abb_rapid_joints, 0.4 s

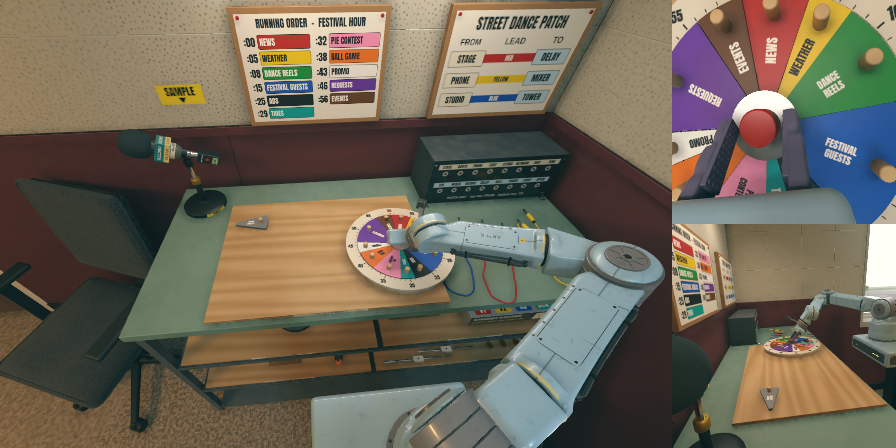R joints 65 81 81 126 73 -74 97, 580 -97 66, 64 -3 -77, -4 -100 0, 42. Torso joints 562. Camera 21 177 703, 71 -7 -71, -9 -100 0
MoveAbsJ [64.8,81.0,81.1,125.7,73.3,-74.1,96.9], vmax, fine, tool0;
g_MoveTo 42.3;
Set_torso [562.3];

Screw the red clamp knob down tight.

MoveAbsJ [64.7,71.1,73.3,117.8,86.4,-44.4,55.1], vmax, fine, tool0;
